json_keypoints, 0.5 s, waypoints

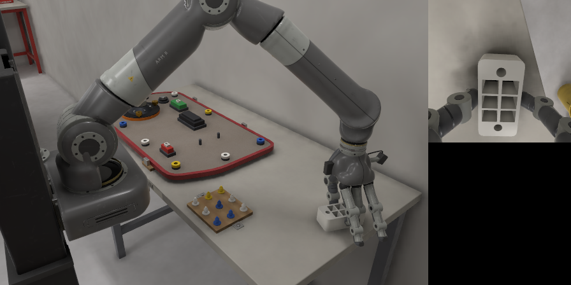R 597 -275 900, -1 -2 -100, -28 -96 3, 48, tips 0 -37 176, 30 121 160, 0 34 178, -30 120 160. Base. Camera -52 -757 1516, 43 76 -48, 86 -50 -2
{"arm": {"points": [598.0, -272.1, 1019.9, 606.2, -242.5, 899.1, 587.2, -307.5, 900.9], "thumb": [0.0, -37.0, 175.7], "index": [30.3, 120.6, 160.3], "middle": [0.0, 34.0, 177.9], "ring": [-30.3, 120.4, 160.4]}, "base": [0.0, 0.0, 0.000]}

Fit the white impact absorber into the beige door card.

{"arm": {"points": [587.6, -221.4, 1051.3, 592.9, -199.2, 930.7, 580.3, -249.6, 932.0], "thumb": [0.0, -7.0, 165.7], "index": [30.3, 105.9, 170.5], "middle": [0.0, -10.0, 159.9], "ring": [-30.3, 105.6, 170.6]}}
